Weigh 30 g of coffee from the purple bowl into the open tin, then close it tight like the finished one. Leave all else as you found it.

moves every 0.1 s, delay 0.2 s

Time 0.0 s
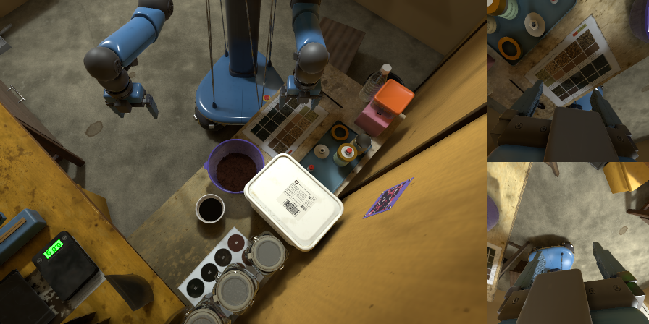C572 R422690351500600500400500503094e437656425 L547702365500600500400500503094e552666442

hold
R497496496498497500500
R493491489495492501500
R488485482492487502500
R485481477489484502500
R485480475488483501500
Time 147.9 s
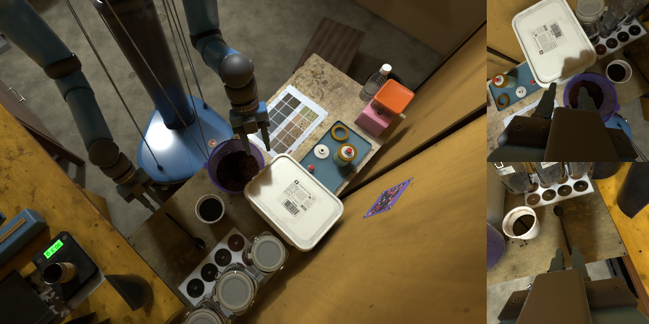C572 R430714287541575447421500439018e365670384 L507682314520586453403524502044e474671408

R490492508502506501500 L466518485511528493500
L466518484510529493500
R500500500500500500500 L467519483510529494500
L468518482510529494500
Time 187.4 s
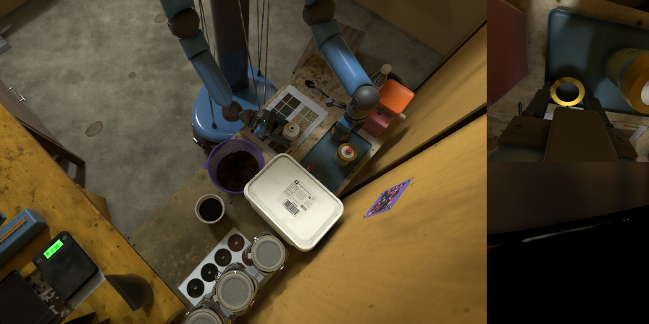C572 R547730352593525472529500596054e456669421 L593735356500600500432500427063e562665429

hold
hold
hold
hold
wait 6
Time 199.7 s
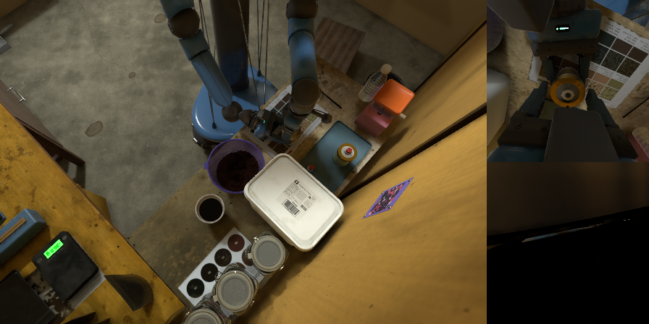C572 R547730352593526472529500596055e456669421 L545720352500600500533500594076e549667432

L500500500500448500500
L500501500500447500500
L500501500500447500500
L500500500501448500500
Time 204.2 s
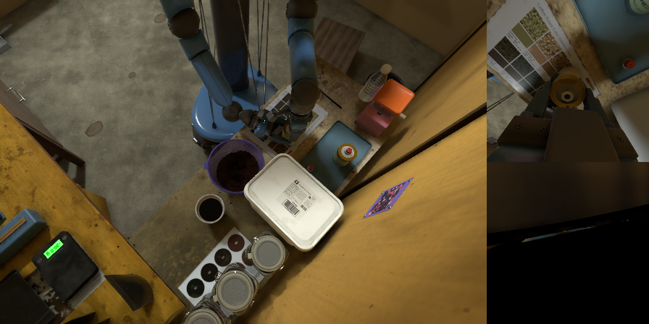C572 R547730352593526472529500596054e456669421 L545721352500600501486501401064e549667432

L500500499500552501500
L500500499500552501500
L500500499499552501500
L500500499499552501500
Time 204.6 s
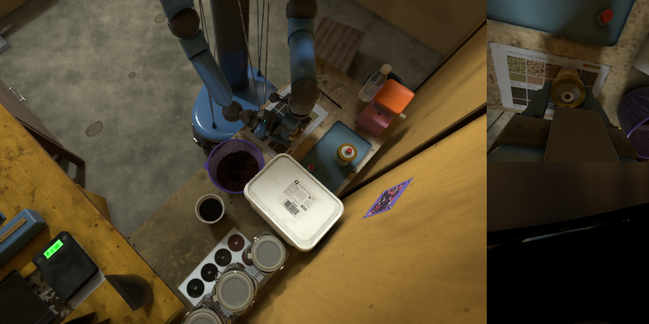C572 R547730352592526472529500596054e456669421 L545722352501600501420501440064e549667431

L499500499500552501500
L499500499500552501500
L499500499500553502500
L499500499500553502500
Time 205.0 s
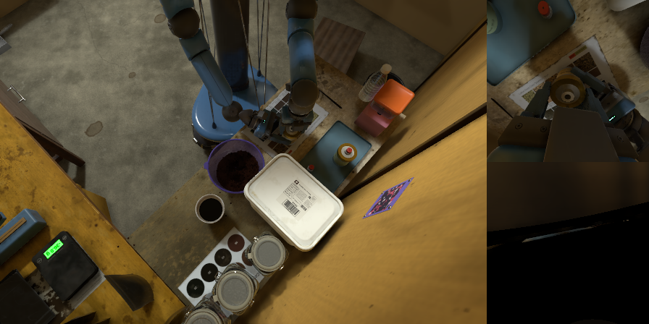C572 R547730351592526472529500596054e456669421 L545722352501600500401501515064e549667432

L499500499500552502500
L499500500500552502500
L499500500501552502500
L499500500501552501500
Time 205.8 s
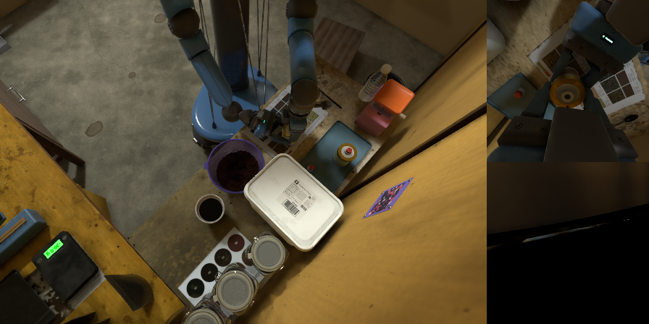C572 R547730351593526472529500596054e456669422 L545722352500600499516500599064e549667432

L500500500500535500500
L500500501500522500500
hold
hold
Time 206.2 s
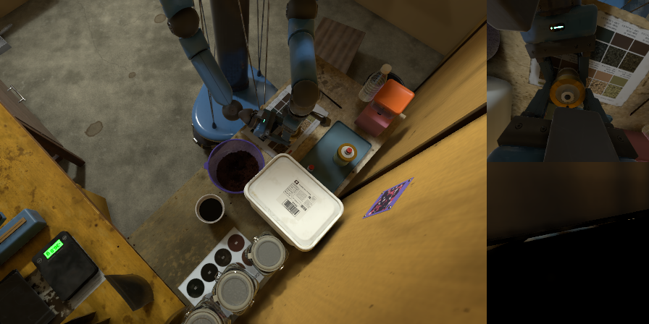C572 R547730351592525469532500595055e455669422 L545722352500600500567500574063e549667432

hold
hold
hold
L500500501
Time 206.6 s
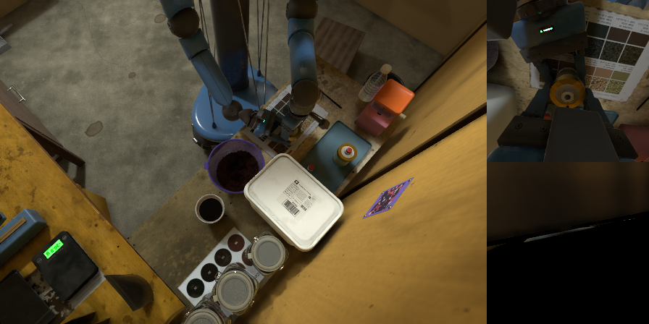C572 R547730351592525470531500595055e455669422 L545722352500600500568500573063e549667432

hold
hold
L500500501500503500513
hold
hold
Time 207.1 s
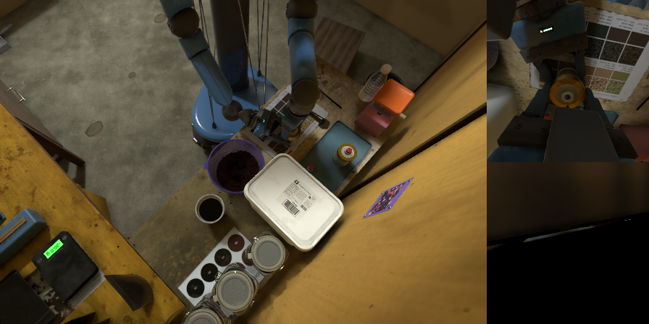C572 R547730352592525470531500595055e455669422 L545722352500600500568500573063e549667432

hold
hold
hold
hold
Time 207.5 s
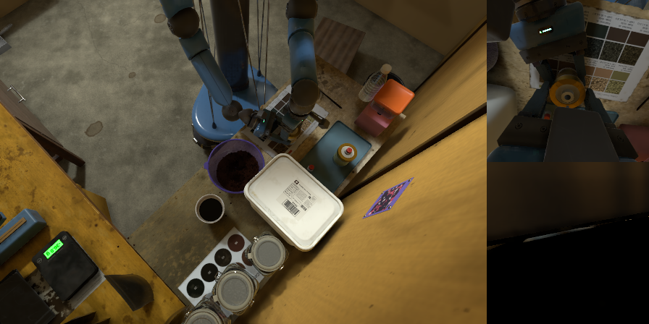C572 R547730352593526472529500596055e456669421 L545722353500600500569500572076e549667432

hold
hold
hold
L500486499
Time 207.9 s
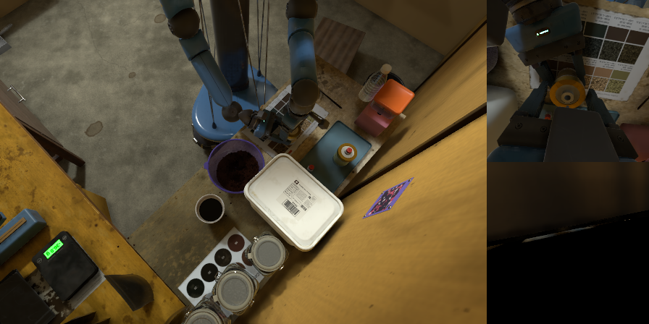C572 R547730352593526472529500596055e456669421 L545722353500600500570500572076e549667432

L501473498500498500500
L505474494500487500500
L509481491500476500500
L511487488500470500500
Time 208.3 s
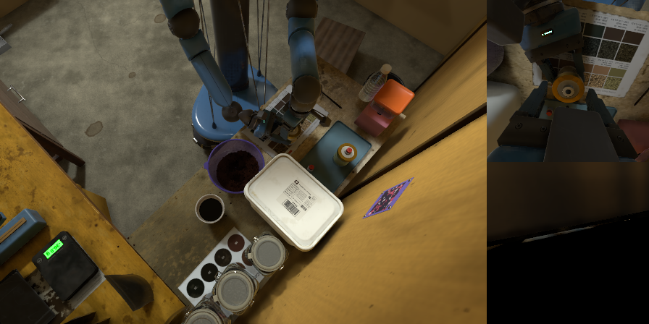C572 R547730352593526472529500596055e456669421 L545714352500600500567500574076e549667430

L513490488501468500500
L515493488501468500500
L515495489500468500500
L515497488500468500500
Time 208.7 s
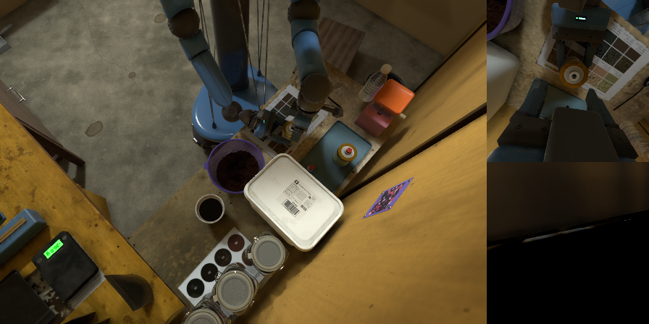C572 R547730352593526472529500596055e456669421 L551709347499600500527500596076e551665425

L515500488500468499500
L514502487500468499500
L513503486500467500500
L511505484500467500500
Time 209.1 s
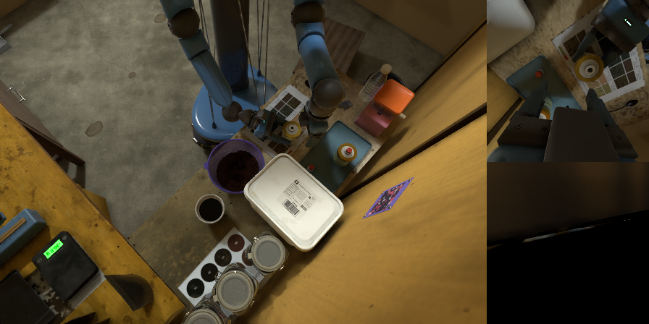C572 R547730352593526472529500596055e456669421 L557708342500600500478500598076e553662419

L508506483500468500500
L505507482500468500500
L504508482500467500500
L502508482500467500500
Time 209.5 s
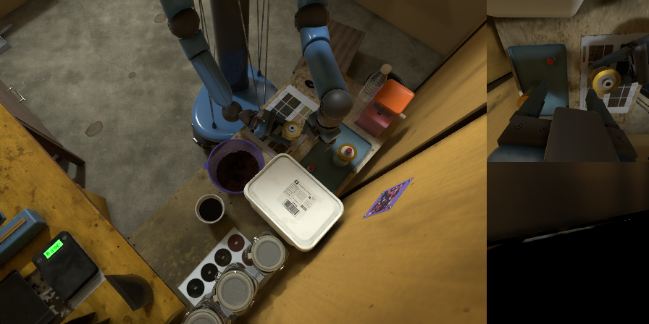C572 R547730352593526472529500596055e456669421 L562711335500600501434499575076e554659413

L500507482499468499500
L499507482499469499500
L499509483500470500500
L499513486500476500500
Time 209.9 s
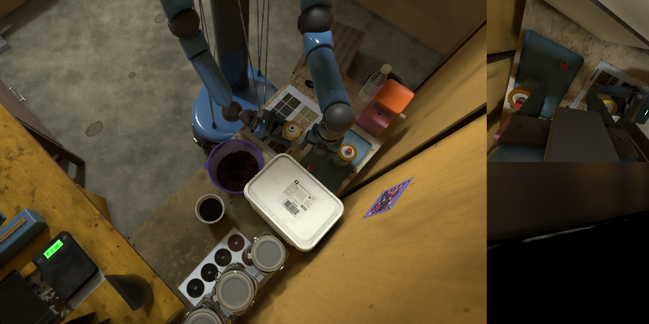C572 R547731352593526472529500596055e456669421 L562714327500600500406500535076e555654405

L499515491500484500500
L500510496499492500500
hold
hold
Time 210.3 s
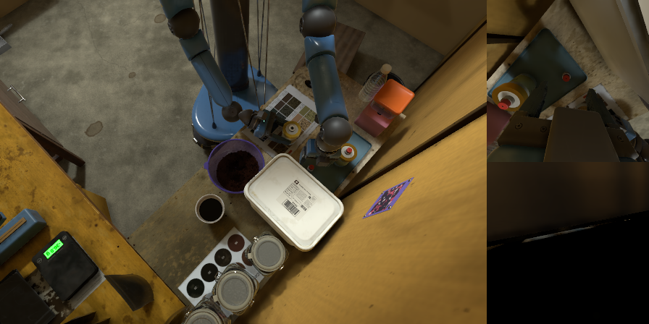C572 R547731352593526472529500596055e456669421 L562720321500600501400500504076e555650400

hold
hold
hold
hold
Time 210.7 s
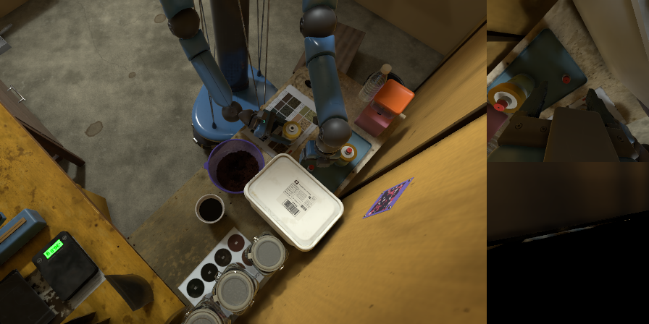C572 R547730352593526472529500596054e456669421 L562720321500600500400500503076e555651400

hold
hold
hold
hold
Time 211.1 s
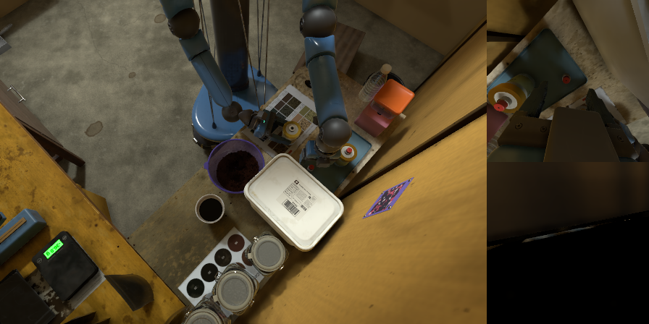C572 R547730352593526472529500596054e456669421 L562720321500600500400500503076e555651401

hold
hold
hold
hold
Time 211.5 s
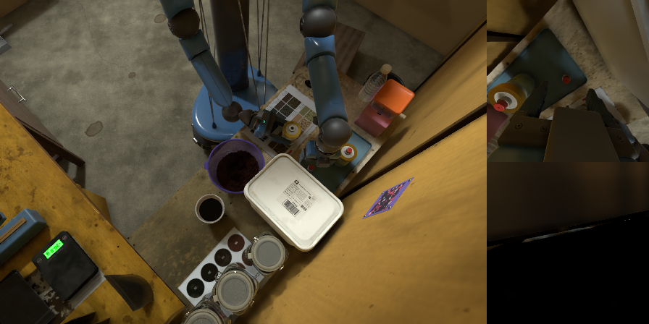C572 R547730352593526472529500596054e456669421 L562720321500600500400500503076e555651401

hold
hold
hold
L501509500500500500462
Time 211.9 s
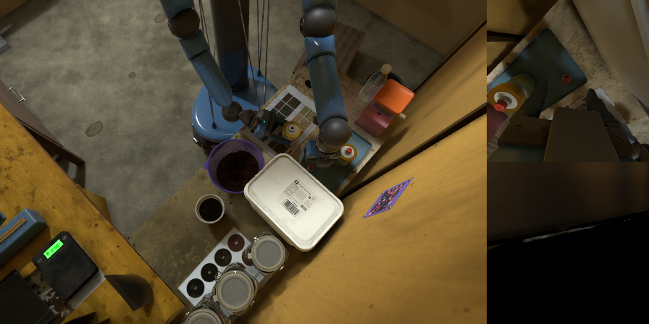C572 R547730352593526472529500596054e456669421 L562720321500600500400500503076e555651401

L502518500
L503523500
L502523500
L501520501
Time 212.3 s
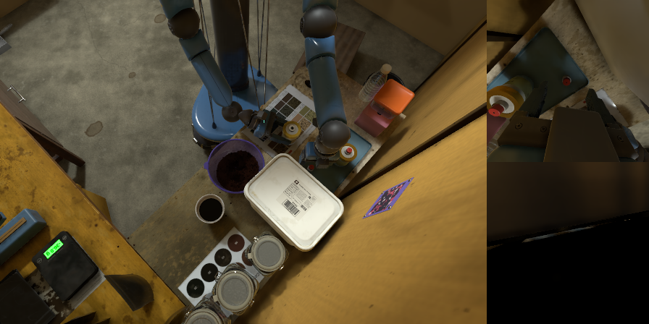C572 R547730352593526472529500596054e456669421 L562725321500600500400500503066e555649399

L500515500500500500500
L500509500
hold
hold
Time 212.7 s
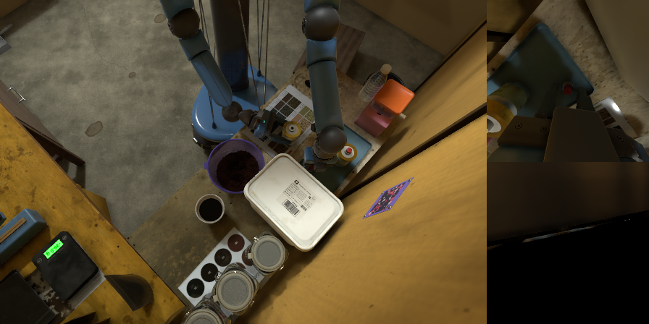C572 R547731352593526472529500596055e456669421 L563734322500600500400500503038e556646396

hold
L500500500500500500462
hold
hold
hold
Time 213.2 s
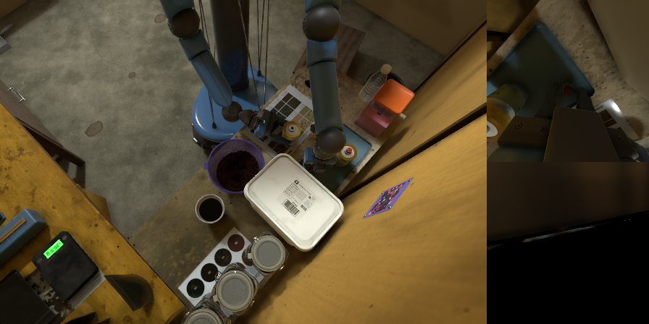C572 R547730352593526472529500596055e456669421 L563734322500600500400500503034e556646396

hold
hold
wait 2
L500487500
L499474501
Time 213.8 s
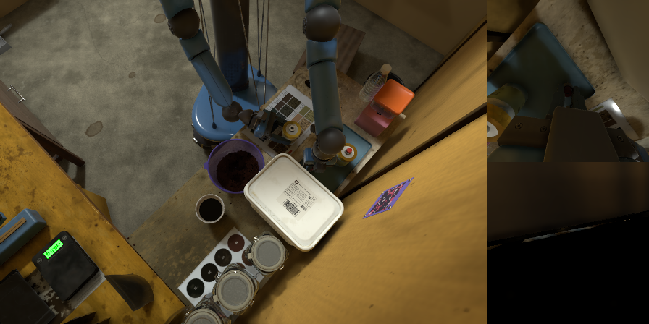C572 R547730352593526472529500596055e456669421 L563734322500600500400500503016e556646396

L495466509500502500500
L490463518501505500500
L486464526501506500500
L483468532501507500500
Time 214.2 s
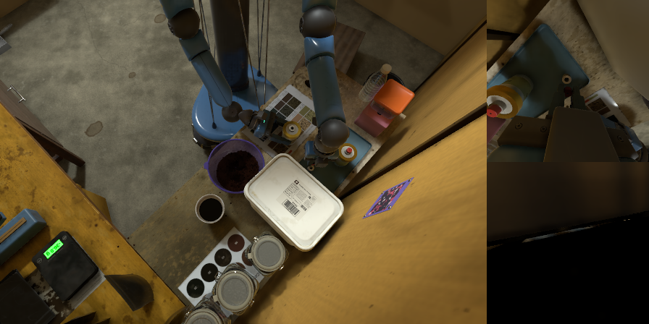C572 R547730352593526472529500596055e456669421 L561720325500600500400500507016e554654405

L480475537501507501500
L478482539501507501500
L478490539501507500500
L480496536501506500500
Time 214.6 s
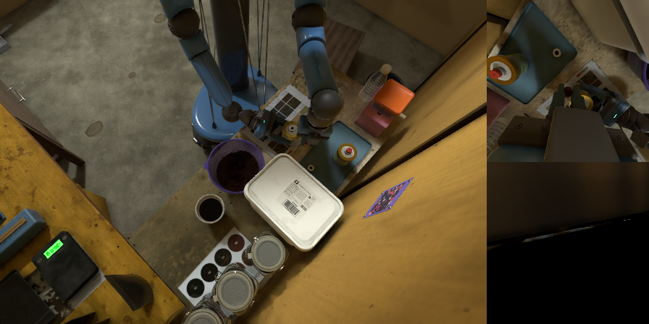C572 R547730352593526472529500596054e456669421 L552708340500600500401500517016e551662419

L485504526501504500500
L491510515500503500500
L496508507
hold
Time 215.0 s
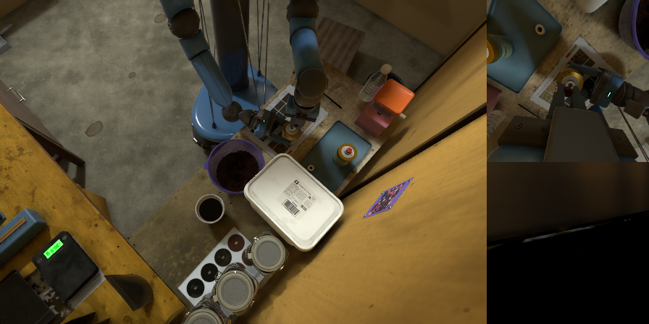C572 R547730352593526472529500596054e456669421 L545710352500600500403500524016e549667430

hold
hold
hold
hold
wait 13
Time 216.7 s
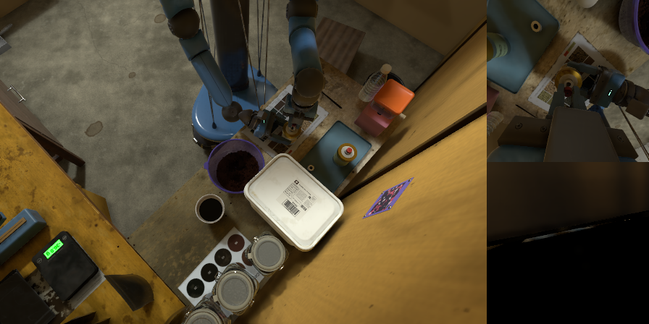C572 R547730352593526472529500596054e456669421 L545710352500600500403500524016e549667431

L499507500
L499513500
L499512500
L500508500
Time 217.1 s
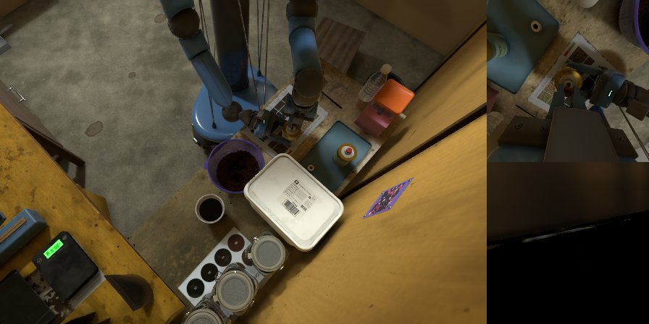C572 R547730352593526472529500596054e456669421 L545713352500600500403500524016e549667431

L500504500
hold
hold
hold
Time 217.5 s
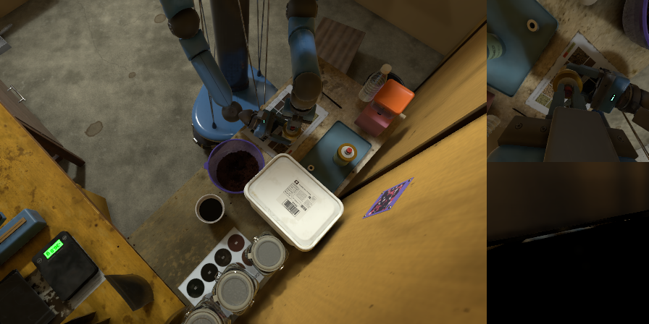C572 R547731352593526472529500596055e456669421 L545714352500600500403500524016e549667431

L500507501
L500510501
L500513500
L500515500
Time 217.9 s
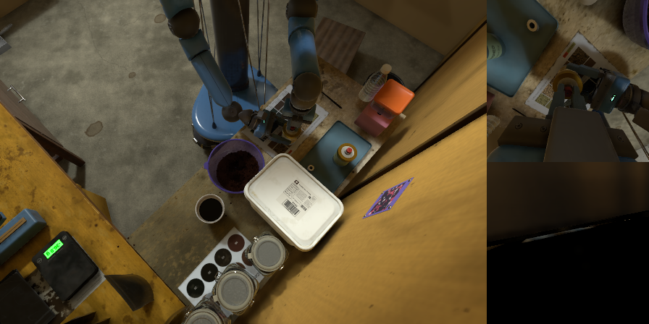C572 R547731352593526472529500596055e456669421 L545715352500600500403500524016e549667431

L500514500
hold
hold
hold
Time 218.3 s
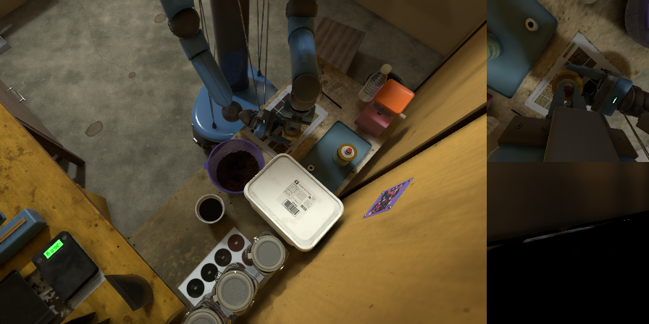C572 R547731352593526472529500596054e456668421 L545716352500600500403500524016e549667431

hold
hold
L500508500
L500504500
L500501500
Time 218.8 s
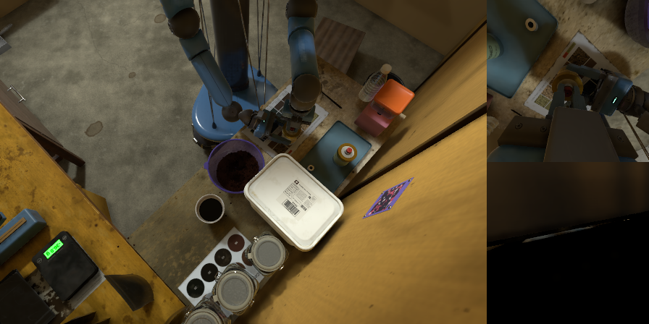C572 R547731352593526472529500596055e456669421 L545716352500600500403500524016e549667431

L500498500
hold
hold
hold
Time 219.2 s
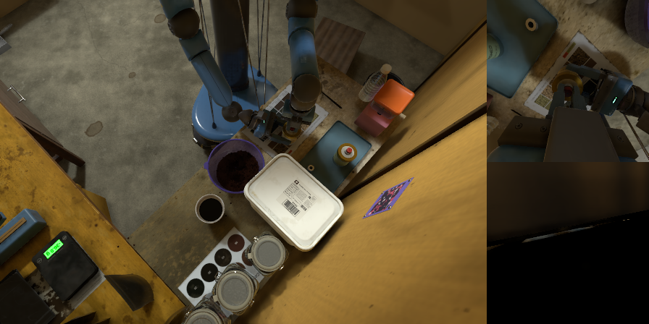C572 R547730352593526472529500596054e456669421 L545716352500600500403500524016e549667432

L500498500
hold
hold
hold
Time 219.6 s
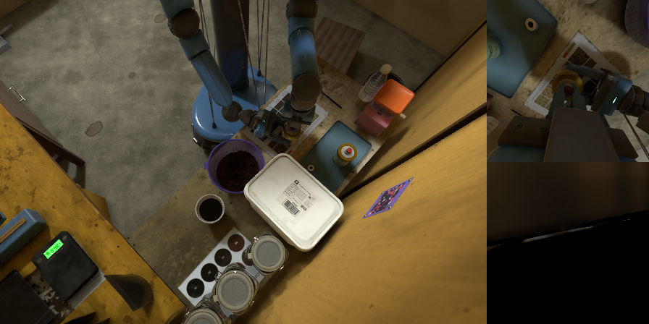C572 R547730352593526472529500596054e456669421 L545716352500600500403500524016e549667432

hold
hold
hold
hold
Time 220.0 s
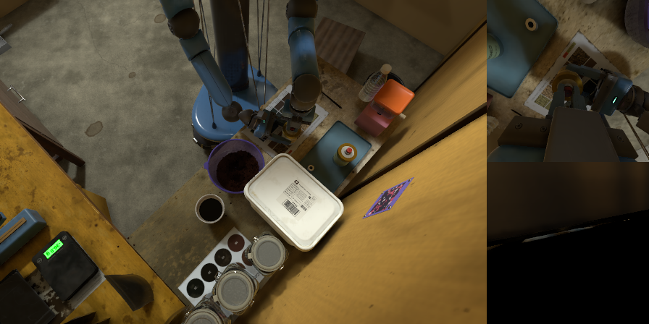C572 R547730352593526472529500596054e456669421 L545716352500600500403500524016e549667432

hold
hold
hold
hold
L500498500501500500524
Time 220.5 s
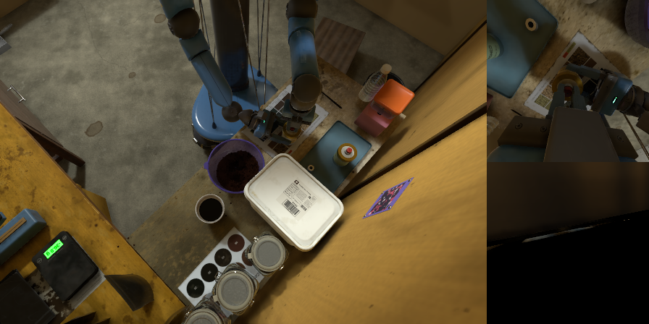C572 R547730352593526472529500596054e456669421 L545716352500600500403500524016e549667432

hold
hold
hold
hold
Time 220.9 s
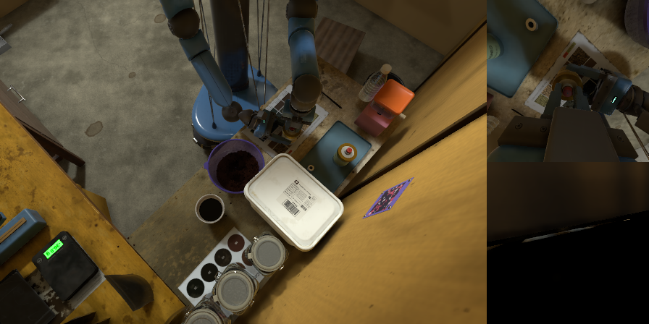C572 R547730352593526472529500596054e456669421 L545715352500600501403500524040e549667431

hold
L500498501499500500500
L500487503498500500500
L500476507496500501500
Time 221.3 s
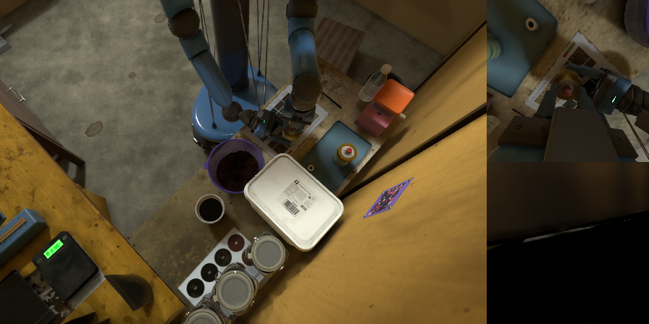C572 R547730352593526472529500596055e456669421 L545715352500600500403500524040e549667431

L501472515490500501500
L502474522485500501500
L501480522486500501500
L501486517489500500500
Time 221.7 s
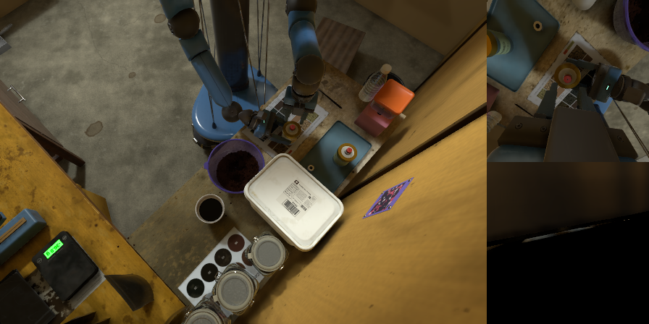C572 R547730352593526473528500596055e456669421 L545704358499599486403502524040e549670443

L501493509494500500500
hold
hold
hold
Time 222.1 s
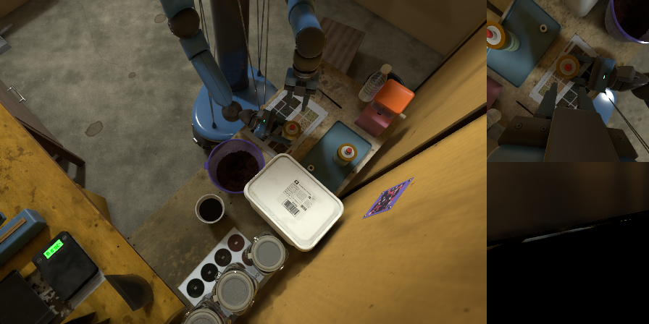C572 R547730352593526472529500596055e456669421 L546700363499597475403505523040e550671452

hold
hold
R500501500500500500525
hold
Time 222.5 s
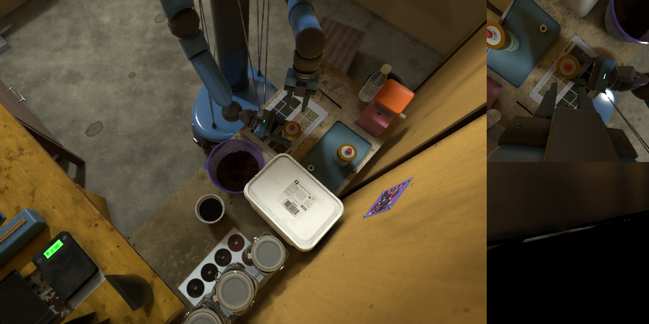C572 R547730352593526472529500596055e456669421 L546700363499597476403504523040e550671452

hold
hold
hold
hold
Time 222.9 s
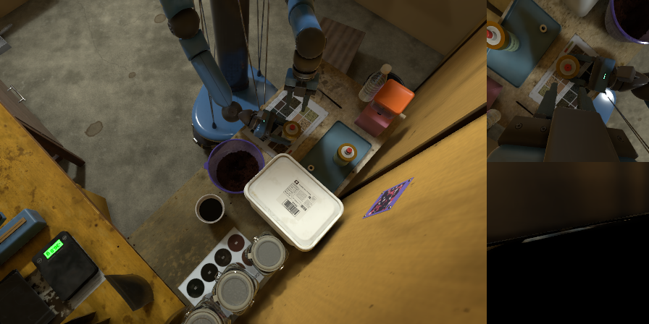C572 R547731352593526472529500596073e456669421 L546700363499597476403504523040e550671452

R498499501
R487498504
R475495508
R466488511
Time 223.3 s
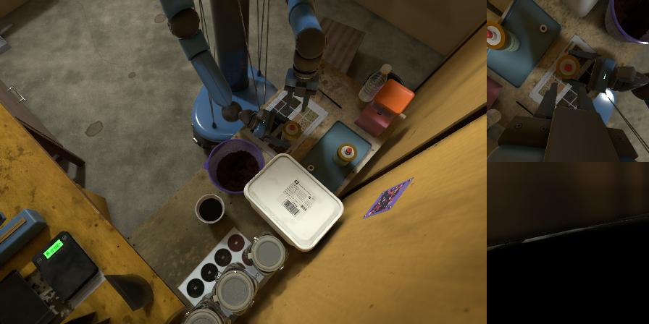C572 R543730353593526473528500596080e454669423 L546700363499597476403504523040e550671452

R462483512
R467482510
R477484507
R489491503500500500500
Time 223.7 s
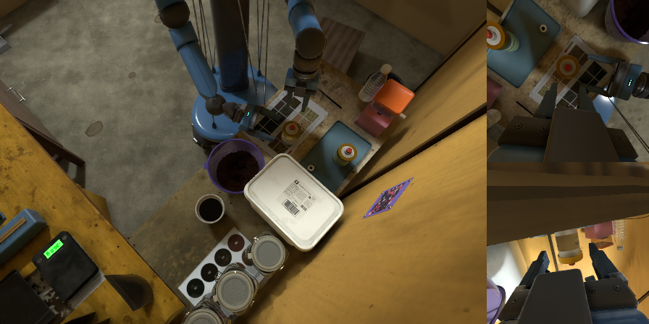C572 R529724357593526472529500596080e445671437 L545700363499597476403504523040e550671452

hold
hold
R500500500
hold
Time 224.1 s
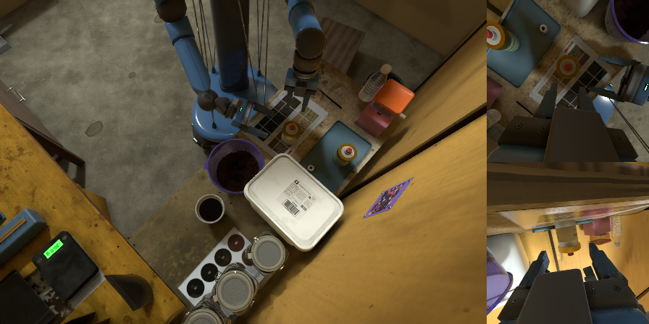C572 R527722358593526473528500596080e443671440 L546700363499597476403504523040e550671452

hold
hold
R499499500
hold
hold
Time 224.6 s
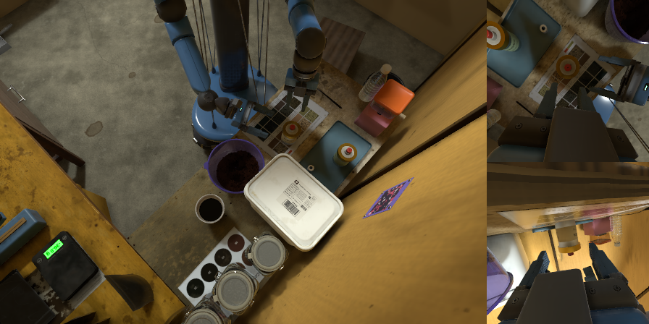C572 R526722358593526472528500596080e443671440 L546700363499597476403504523040e550671452

hold
hold
hold
hold
